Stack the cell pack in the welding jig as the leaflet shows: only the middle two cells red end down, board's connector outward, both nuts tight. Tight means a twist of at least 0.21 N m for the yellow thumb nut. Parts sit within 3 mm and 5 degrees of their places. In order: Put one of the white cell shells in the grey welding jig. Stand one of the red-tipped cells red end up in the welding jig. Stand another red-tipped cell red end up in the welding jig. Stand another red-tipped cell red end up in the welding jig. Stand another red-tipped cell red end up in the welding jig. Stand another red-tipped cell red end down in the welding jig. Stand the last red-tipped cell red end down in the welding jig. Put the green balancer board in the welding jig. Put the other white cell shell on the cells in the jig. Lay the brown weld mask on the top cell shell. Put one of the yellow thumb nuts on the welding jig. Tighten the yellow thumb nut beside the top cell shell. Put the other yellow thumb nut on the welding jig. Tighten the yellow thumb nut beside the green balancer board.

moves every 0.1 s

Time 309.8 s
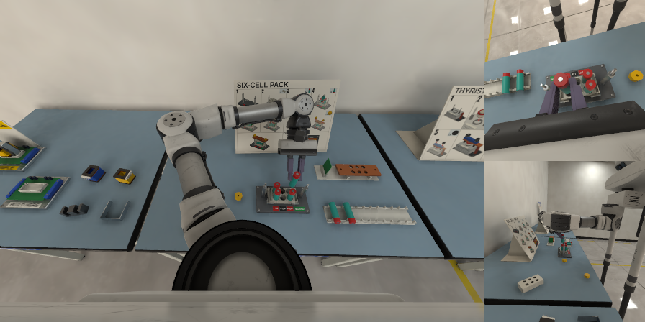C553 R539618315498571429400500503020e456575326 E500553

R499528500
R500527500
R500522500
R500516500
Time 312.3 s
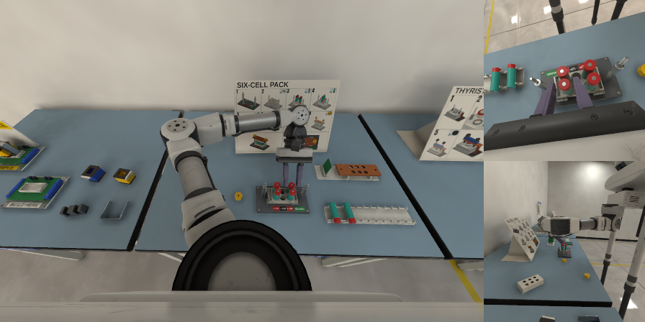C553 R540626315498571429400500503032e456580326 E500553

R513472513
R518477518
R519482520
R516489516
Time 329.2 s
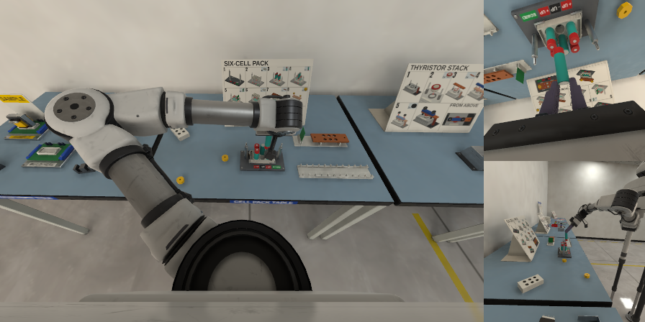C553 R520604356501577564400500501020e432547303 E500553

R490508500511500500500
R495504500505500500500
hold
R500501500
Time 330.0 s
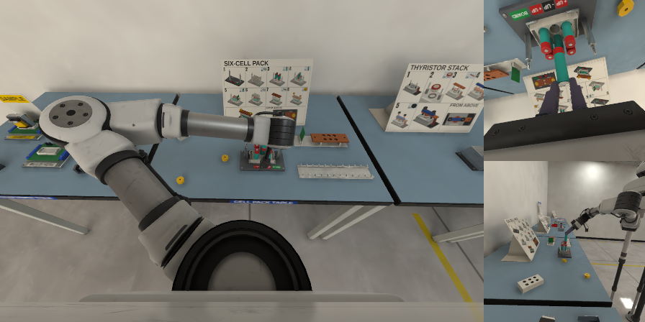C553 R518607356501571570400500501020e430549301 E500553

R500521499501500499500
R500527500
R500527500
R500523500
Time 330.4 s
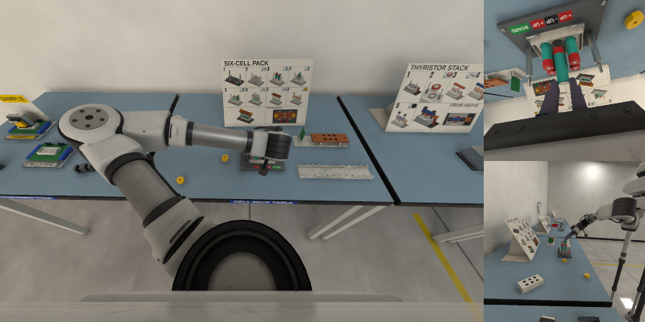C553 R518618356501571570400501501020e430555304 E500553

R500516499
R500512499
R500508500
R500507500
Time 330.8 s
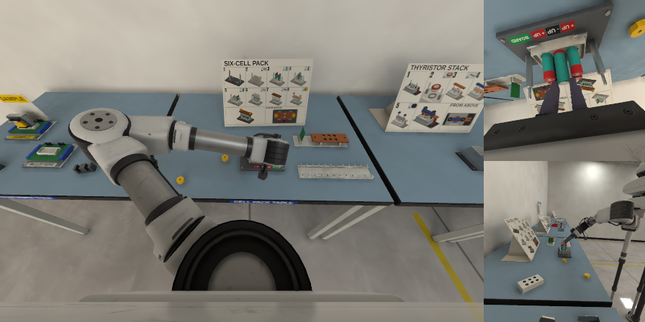C553 R518623356501571570400501501020e431558305 E500553

hold
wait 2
R500500500500500500512
R500501500
hold
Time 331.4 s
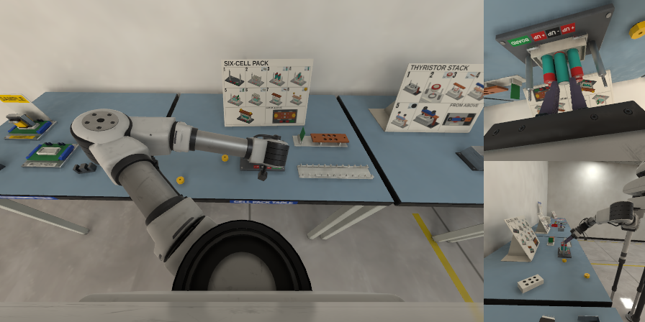C553 R518624355501571570400501501020e431558305 E500553

hold
hold
hold
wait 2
R500495500
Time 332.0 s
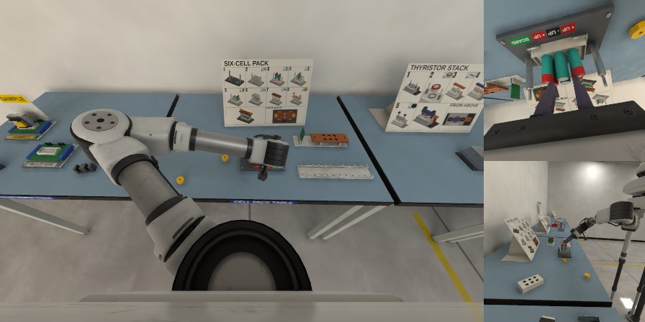C553 R518623355501571571400501501031e431558305 E500553

R501488502499499499500e500495498
R509479507495492494500e505498506
R519474513490483487532
R530477520485476482500
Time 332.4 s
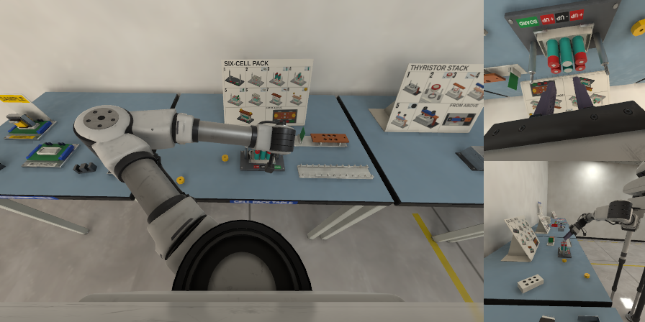C553 R522616358500576565401510489032e434558308 E500553

R536485524483471481500
R539496526483467482500
R541505527483466484500
R542510527483465486500
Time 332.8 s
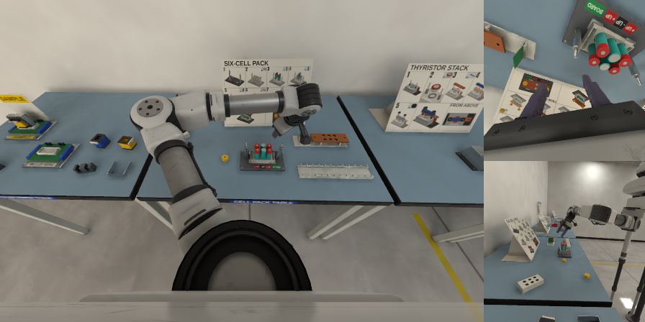C553 R538613369497590543422524443064e452563323 E500553

R542511528483465487500
R542512528484465488500
R542514527484465489500
R539515525485466491500
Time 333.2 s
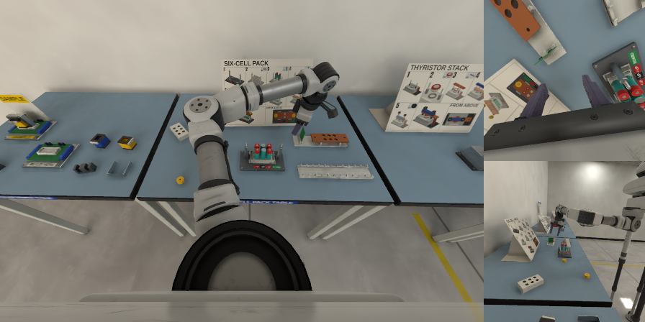C553 R556618380497599517465515407064e476569333 E500553

R534515522487469494500
R524512517491478497500
R515508511495486498500
R506503506498493499500
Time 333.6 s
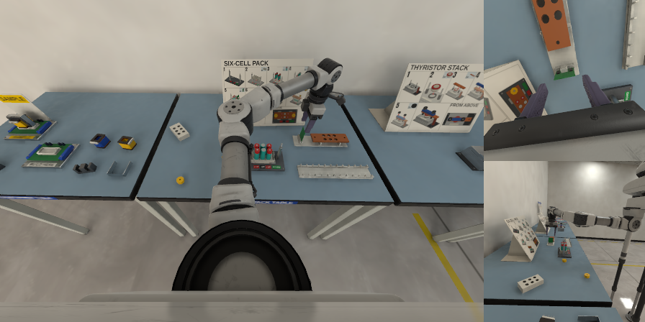C553 R567623386500600500500500400064e493573335 E500553

hold
hold
hold
hold
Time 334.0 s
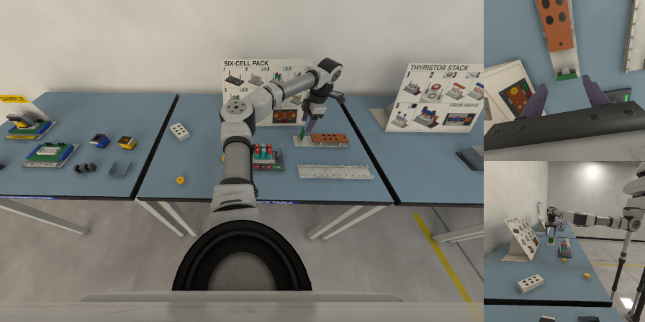C553 R568623387500600500501500400064e494573335 E500553

R500505499500502501500
R500510498500503502500
R500516498500503502500
R500520498
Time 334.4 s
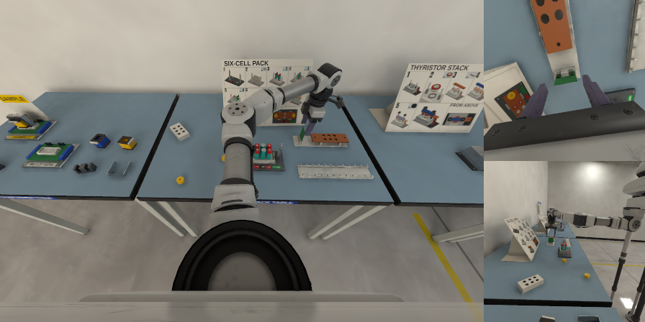C553 R567628386498600500498500400064e495575335 E500553

R500518499499501501500
R500512500500501500460
R500506500500500500460
R500503500500500500460
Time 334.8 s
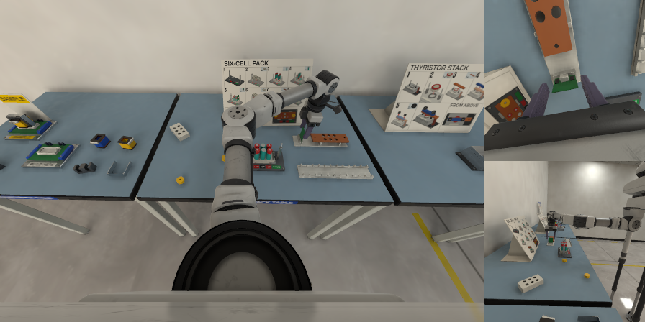C553 R568632386497600499498499400051e495577335 E500553

R500501500500500500460
R500501500500500500460
R500501500500500500490
R500501500500500500490
R500501500500500500490
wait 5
R500495500
R499487500
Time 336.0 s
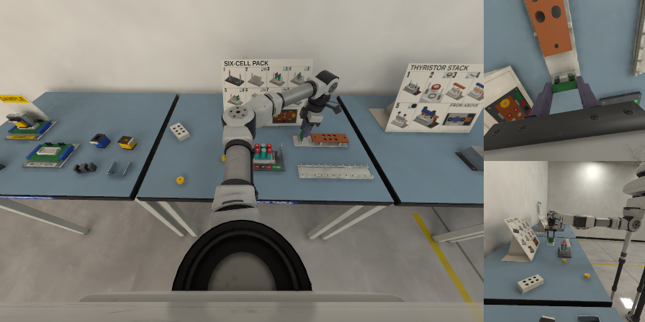C553 R568632386497600499497499400043e495577335 E500553

R493478499e493493500
R483472498
R467473498
R457476496
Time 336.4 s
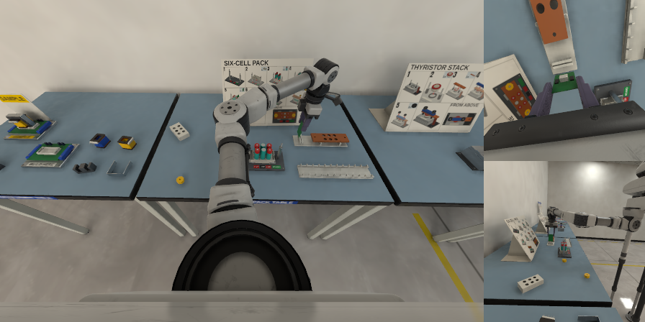C553 R561622386497600500497500400043e488573335 E500553

R450480495500499499500
R450479493
R454477486e456485487
R460476478e458479484
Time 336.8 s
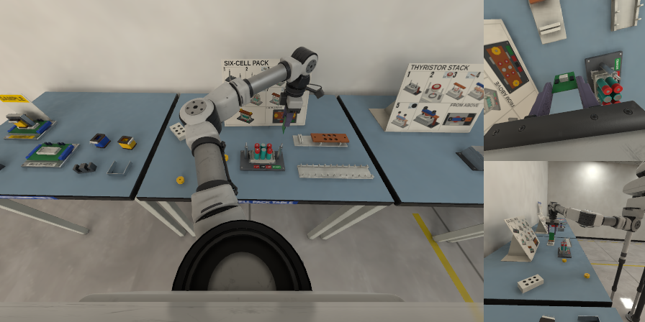C553 R540613382499600500498500400043e469568331 E500553

R472477466499500499500e460482482
R484482456e466481482
R491495454e472482483
R494508459e477492486
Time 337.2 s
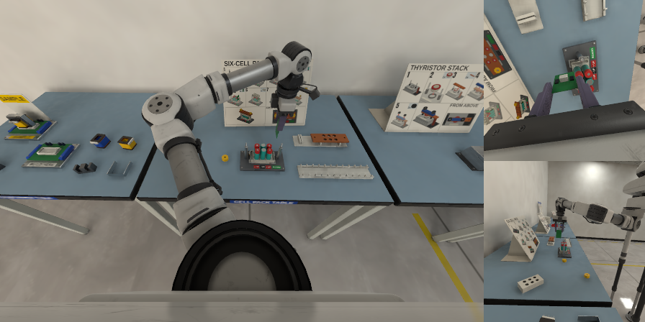C553 R531606366499600501498501400043e453561324 E500553

R496513471e484502491
R498512483499500499500
R500506493
R500502498
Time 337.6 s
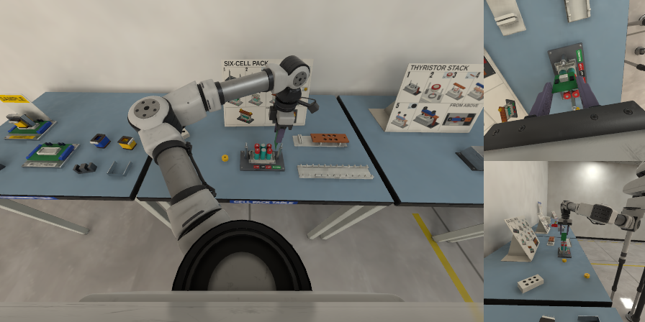C553 R530610358500600500498500400043e449562321 E500553

hold
hold
R500506499500500501500
R500513498
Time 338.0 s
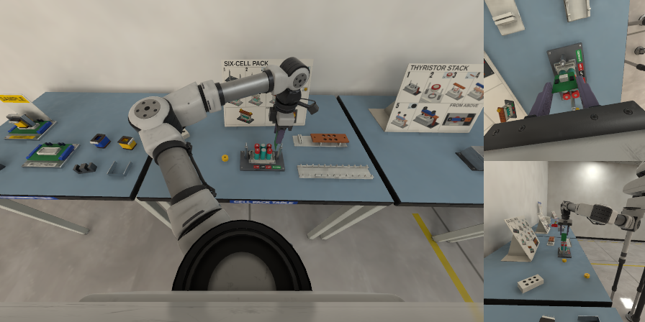C553 R530612357499600500498500400043e449562321 E500553

R500522498499501501500
R500527499
R500527500
R500522500
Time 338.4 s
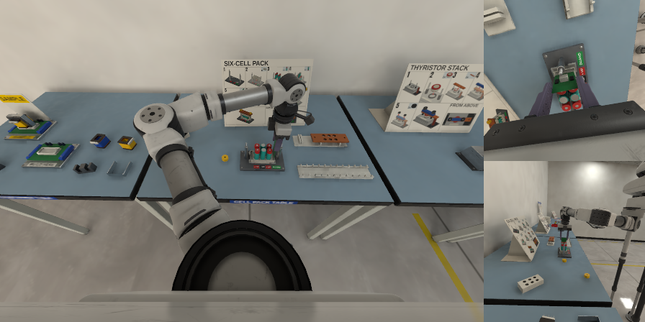C553 R530623357498600499497499400043e449567322 E500553

R500516500
R500512500
R500510500
R500510500
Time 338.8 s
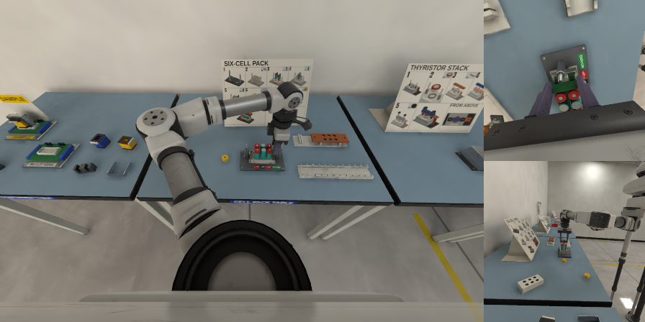C553 R530627357499600499497499400043e448569322 E500553

R500508500
R500506500
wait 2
R500501500500500500517
hold
R500502500
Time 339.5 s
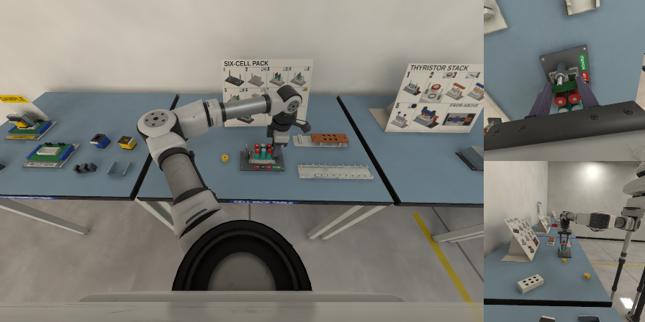C553 R530630357499600499497499400043e448571322 E500553

hold
hold
hold
hold
hold
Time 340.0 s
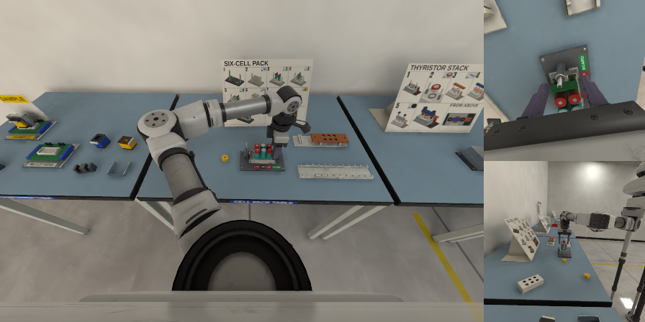C553 R530630357499600499497499400060e448571322 E500553

R500493500
R499485501
R492476503500502500500
R482471507500504500500
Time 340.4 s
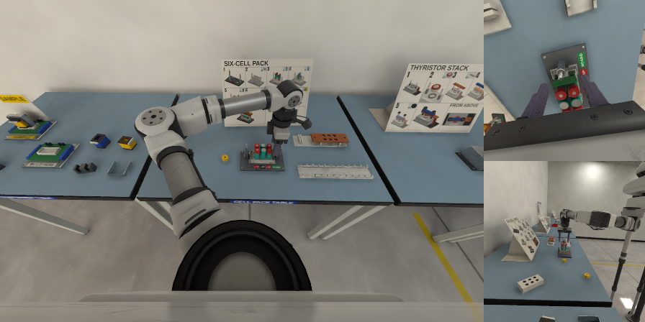C553 R529625357499600499496499400060e447568321 E500553

R469469512500507500500
R459471515500509500500
R453476517500511500500
R450483519500512500516
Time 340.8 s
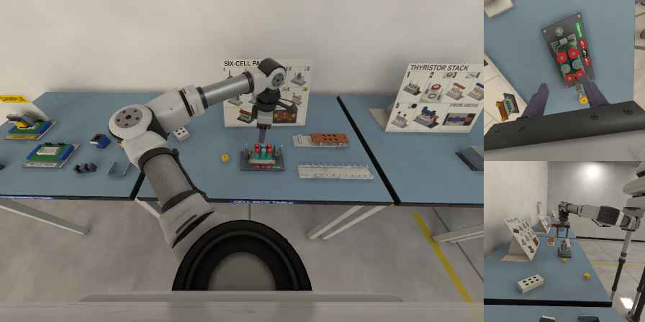C553 R516614362499600499486499401060e439563314 E500553

R448494520500512500500
R448502520500511500500e481508483
R448510519500511500500e483513485
R448513519500511501500
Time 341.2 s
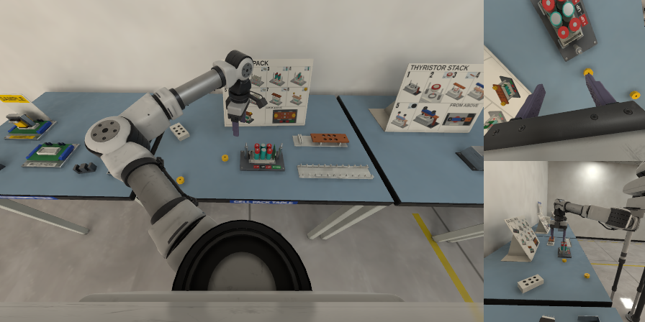C553 R492612372500600499467499405076e431566307 E500553

R448515519500511501500
R448515520500511501500
R449516519500510500500
R448516519500510500500
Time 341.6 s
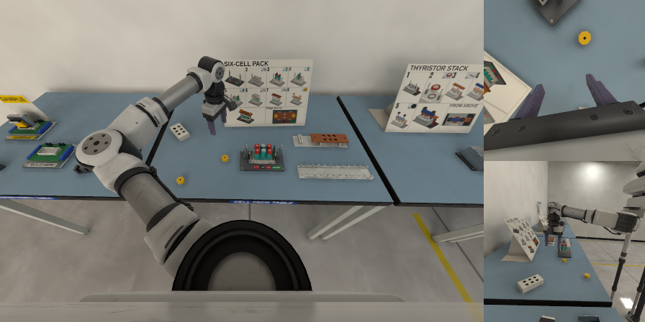C553 R470619380500600499453499412076e426570302 E500553

R449515519501511500500
R448515519501511501500
R448516519500511501500
R449516520500511500500
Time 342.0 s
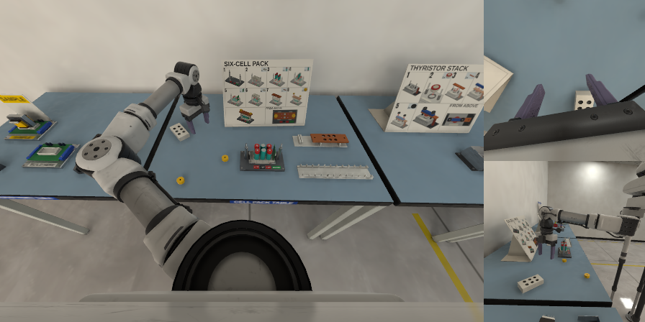C553 R448626388500600499440499420076e425573302 E500553

R449516520500511500500
R450515519501511501500
R454514518501510501500
R459513516500509501500
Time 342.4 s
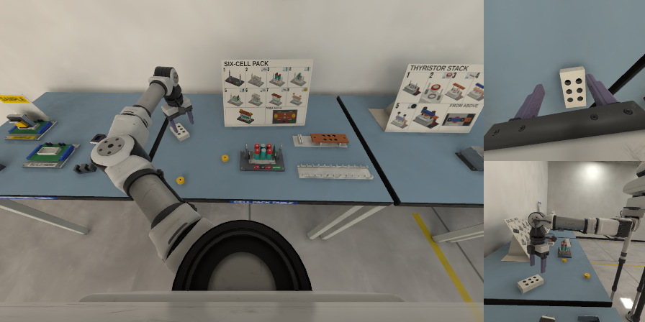C553 R427632396500600500428500431076e429575306 E500553

R470510512500506500500
R482506508501504500500
R492502505501502501500
R497501502
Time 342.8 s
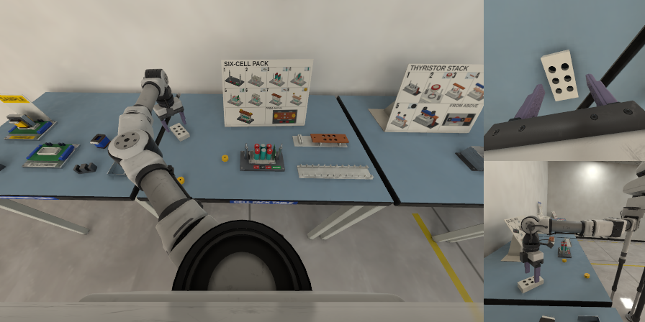C553 R418635399501600500423500436076e434576311 E500553

hold
hold
R502504502
R503509503
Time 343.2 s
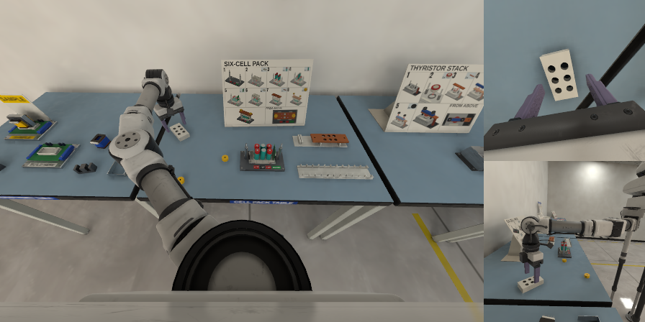C553 R418636400500600500424500436076e434577311 E500553

R504517503
R502521502
R501519501
R500512501500500500460
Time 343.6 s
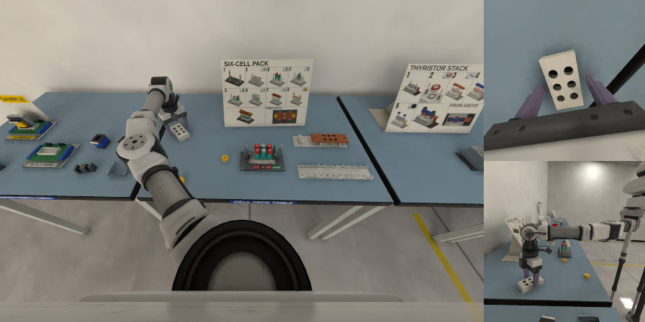C553 R419644401500600500424500436076e436580312 E500553

R500507500500500500460
R501504500500500500460
R500501500500500500460
R500500500500500500460
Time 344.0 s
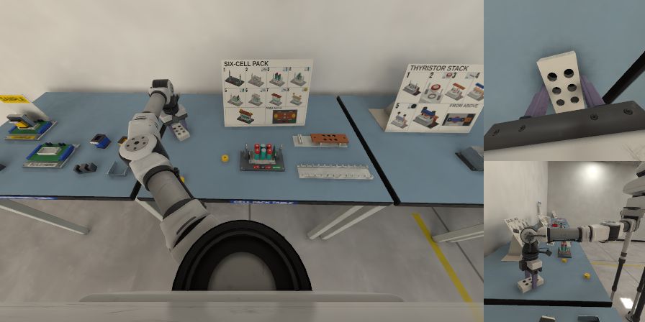C553 R419645401500600500424500436053e436581312 E500553

R500500500500500499490
R500500500500500499490
R500500500500500500490
hold
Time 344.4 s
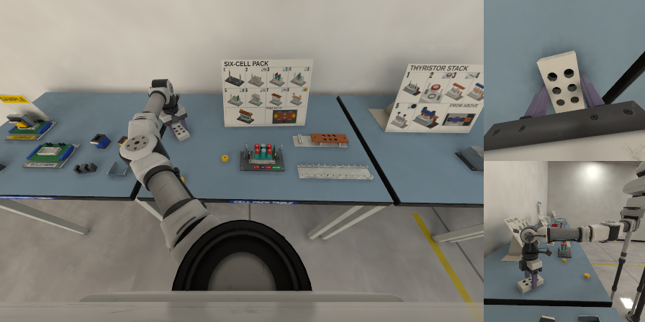C553 R419645401500600500424500435053e436581313 E500553

hold
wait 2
R500494500
R502487499
R512480495500497500500
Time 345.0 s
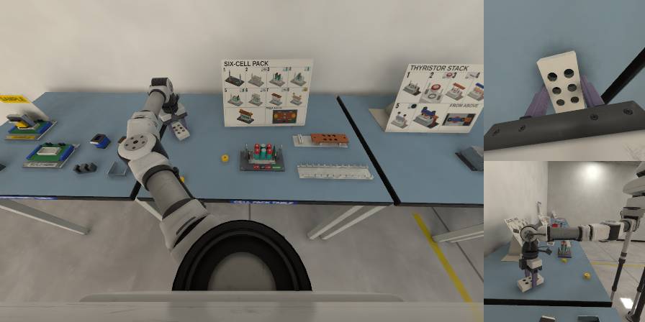C553 R420643401500600500424500436053e436580312 E500553

R524477490500494500500
R535475485500492500500e481492480
R542476482500491499500e483493481
R545476480500490499500e486493485
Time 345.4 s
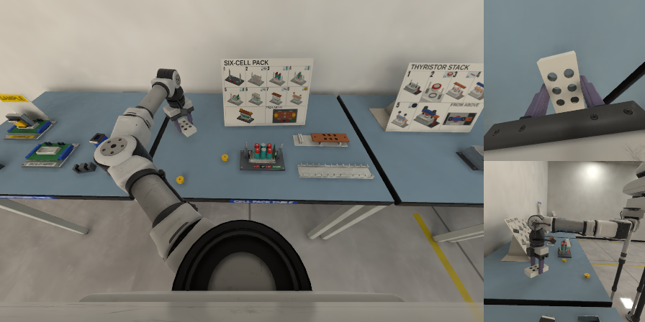C553 R433633395500600500431500428053e428576305 E500553

R546475480500489499500
R546477480499489499500
R547478481499490500500
R547479480500490500500
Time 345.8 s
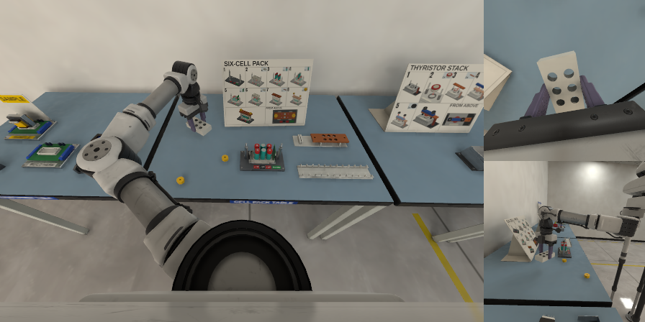C553 R452623387500600500443500418053e425572301 E500553

R548480479500489499500
R548482479499489499500
R549484480499490499500
R550486479500490499500
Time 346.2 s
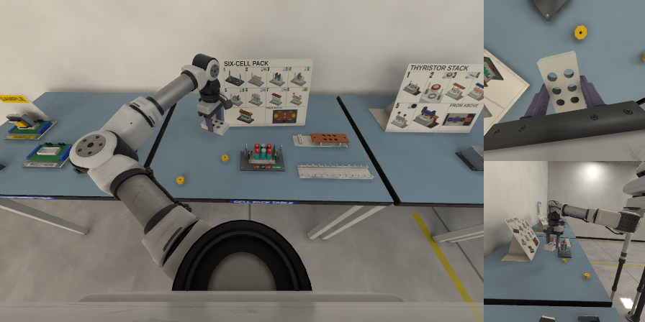C553 R472616378500600500456500410053e426568301 E500553

R549488479500489500500
R550488479500490500500
R550489479500490499500
R550491478499490499500
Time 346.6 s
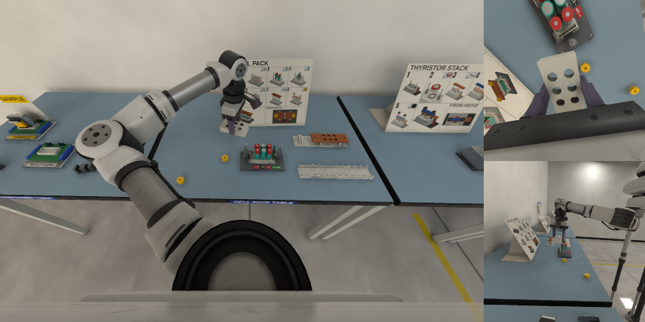C553 R492611369500600500470500405053e429564305 E500553

R549492479499489500500
R549496479500489500500
R546504480500488499500
R535519485500488499500
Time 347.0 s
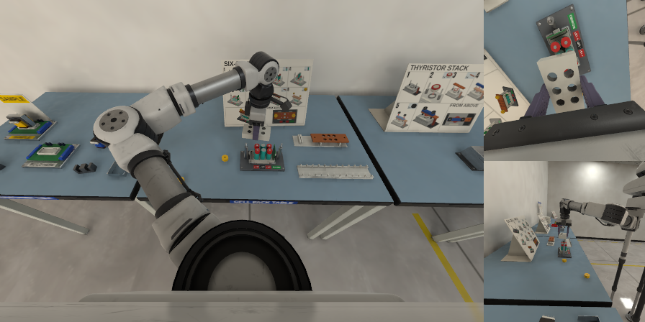C553 R512610360499600500486500401053e437561312 E500553

R522530491500489500500
R510528496500492500500
R503519498500496499500
R500509500500498499500
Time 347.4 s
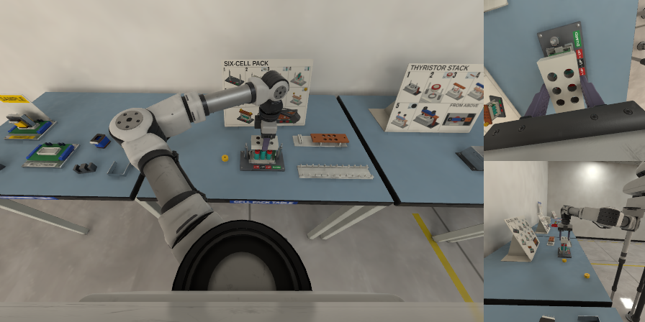C553 R518620357500600500498500400053e439565315 E500553

hold
R500500500
hold
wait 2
R500504500499500501500
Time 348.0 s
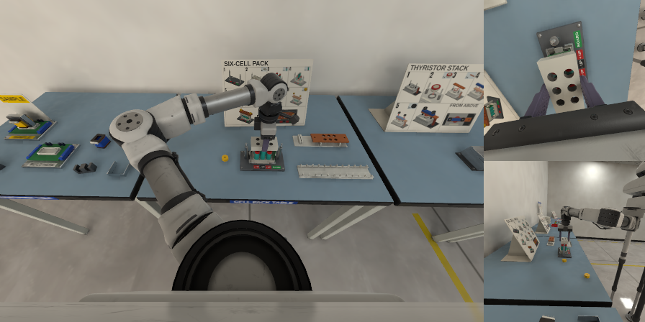C553 R518621357500600500498500400053e439566315 E500553

R500509500
R500511500
R499510500
R499510500e499509500
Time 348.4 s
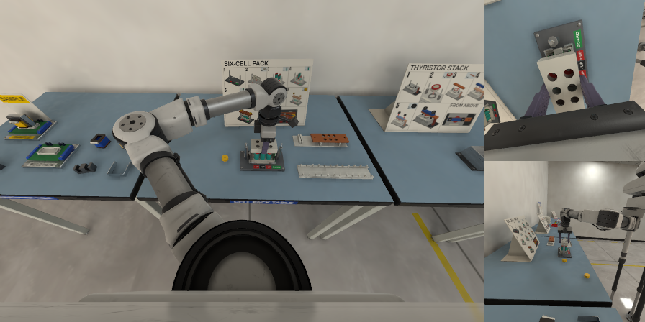C553 R518625357499600499498499400053e440567315 E500553

R500510500
R500508500
R500505500
R500503500
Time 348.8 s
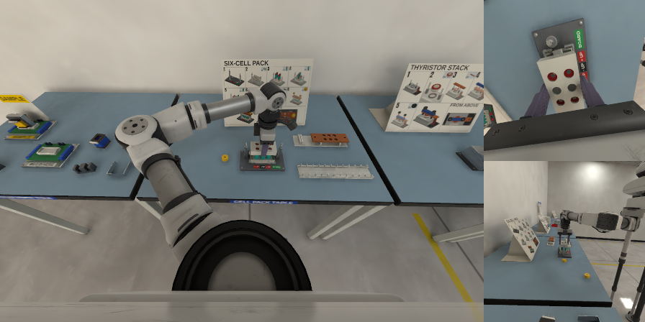C553 R518628357499600499498499400053e439570315 E500553

hold
hold
hold
R500501500500500500517
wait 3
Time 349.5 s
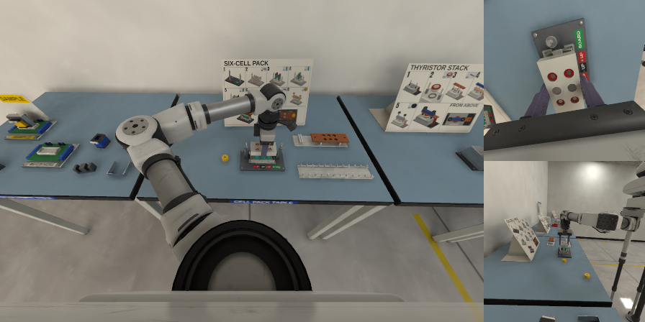C553 R518629357499600499498499400058e439570315 E500553

hold
hold
hold
hold
R500493500
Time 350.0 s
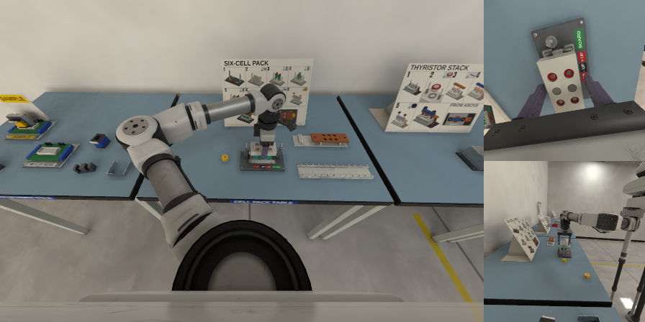C553 R518629357499600499498499400070e439570315 E500553

R501485500
R507475502
R516468505
R529469511
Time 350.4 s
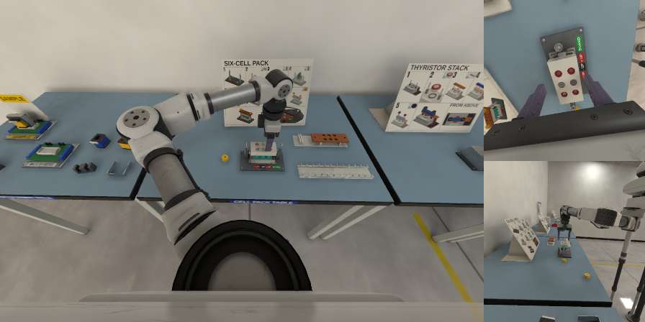C553 R523617359499600499498499400070e442565317 E500553

R542475515
R549490517
R552504518
R553513518501501499500
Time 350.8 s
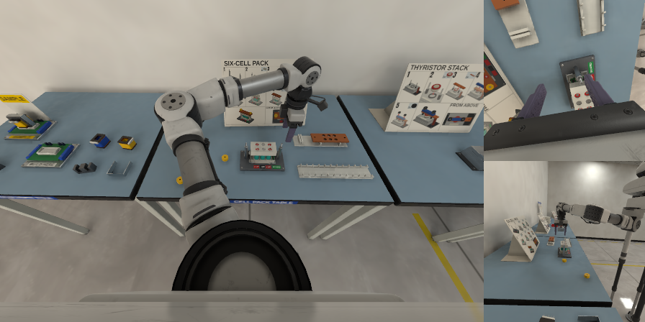C553 R543615366499600498498498400070e460562327 E500553

R553515519
R553514519
R553514519501500500500
R553515518
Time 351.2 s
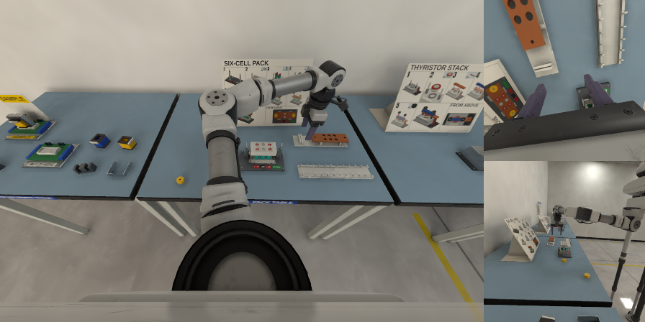C553 R565620373499600499498499400070e482565334 E500553

R553515518
R553514519
R552514519
R549514518
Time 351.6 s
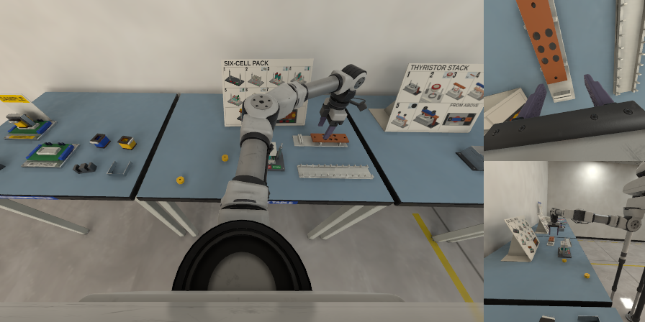C553 R588626381499600498498498400070e508568334 E500553

R544513516502500499500
R532510512
R519506508
R508503505
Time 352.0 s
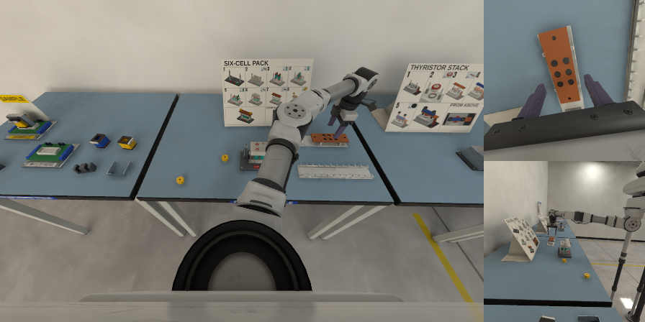C553 R600629385500600499498499400070e528571329 E500553

hold
hold
R500500500
hold
R501505500
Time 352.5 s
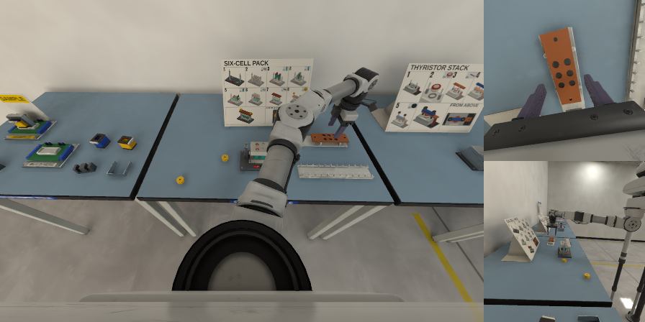C553 R600630385500600500498500400070e529572329 E500553

R501512500
R501520500
R501524500500500501500
R501521500
